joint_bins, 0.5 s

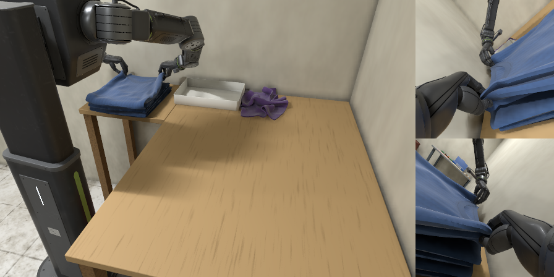R joints 77 23 -122 52 11 41 67, 607 -64 67, 10 40 -91, 22 88 41, 1, tips 14 39 101, 17 52 106, 4 52 106, -11 44 103, -24 46 91. L joints 79 39 -123 67 14 34 61, 588 150 67, 16 -37 -91, -36 84 -41, 1, tips 15 -34 104, 18 -48 107, 5 -47 107, -11 -39 102, -23 -40 91. Torso joints 775. Base. Camera -656 -724 612, 80 27 -54, 32 -95 0

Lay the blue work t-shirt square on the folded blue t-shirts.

128 126 129 127 130 120 132 0 128 128 128 128 128 128 128 127 128 128 128 128 128 128 128 126 124 129 119 129 130 131 0 128 128 128 128 128 128 128 128 128 128 128 128 128 128 128 128 128 128 128
